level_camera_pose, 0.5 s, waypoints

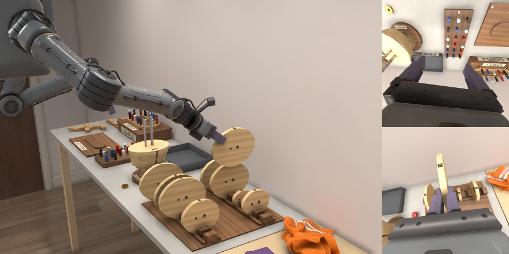R 78 556 1600, 65 63 41, 49 7 -87, 13. L -381 558 2075, 32 94 11, -33 0 94, 94. Base. Camera 818, -1 30 95, 100 4 0
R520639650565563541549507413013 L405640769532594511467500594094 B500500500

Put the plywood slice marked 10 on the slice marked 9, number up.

R512613656558560555547530417000
